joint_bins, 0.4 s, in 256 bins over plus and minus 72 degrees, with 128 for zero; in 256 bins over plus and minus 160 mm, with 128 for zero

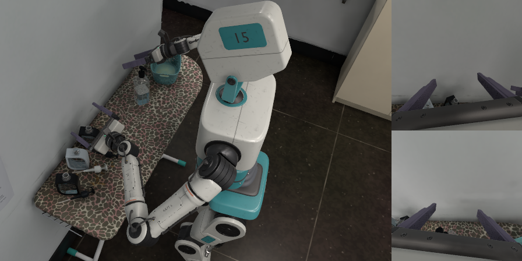R joints 33 85 -58 109 17 -17 -88, 563 -409 910, 86 14 -49, -5 -93 -37, 128. L joints 39 34 -62 111 -8 -41 -91, 594 18 960, 85 -47 -22, -33 -82 47, 128. Torso joints 362. Base. Camera 48 920 2207, 8 -62 -78, -96 -25 10

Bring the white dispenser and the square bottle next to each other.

123 126 131 136 115 112 139 231 133 128 126 129 137 121 125 209 128 128 128 128
